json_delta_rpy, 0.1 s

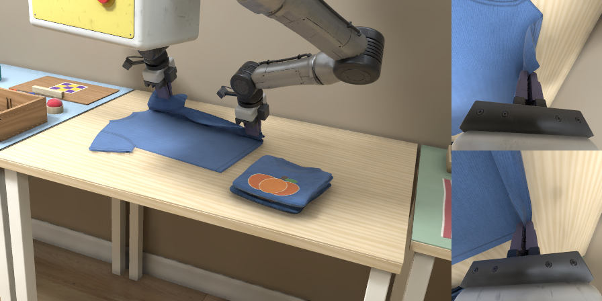R 451 -102 821, 38 2 -92, 92 5 38, 4. L 419 191 871, 39 2 -92, 92 5 39, 4. Base. Camera -785 -737 1325, 80 46 -38, 53 -85 8

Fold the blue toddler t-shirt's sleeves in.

{"right": {"position": {"x": -3.5, "y": 0.2, "z": -1.0}, "rotation": {"roll": 0.0, "pitch": -1.7, "yaw": 0.0}, "grip": 0.00}, "left": {"position": {"x": -8.6, "y": -0.5, "z": -3.5}, "rotation": {"roll": 0.1, "pitch": -1.7, "yaw": 0.0}, "grip": 0.01}}
